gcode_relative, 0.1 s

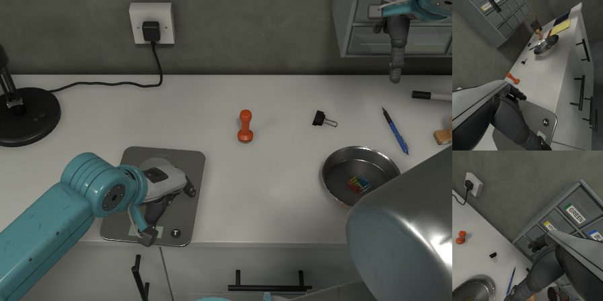R 566 -19 302, 0 0 -100, 100 0 0, 96, tips 15 -12 123, 21 106 124, 4 106 125. L 396 329 86, 0 0 -100, -82 58 0, 70, tips 16 12 123, 16 -103 125, 7 -44 74. Camera -60 216 820, 63 2 -78, 2 -100 -1

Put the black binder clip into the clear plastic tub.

T1 G91 G1 X-13.4 Y-15.3 Z0.0
T2 G91 G1 X11.0 Y-15.1 Z7.2 A0.5 B-0.2 C0.7 S51.9
T2 M100 (thumb) 0.0 -4.4 -0.6
T2 M100 (index) 0.0 3.9 -0.2
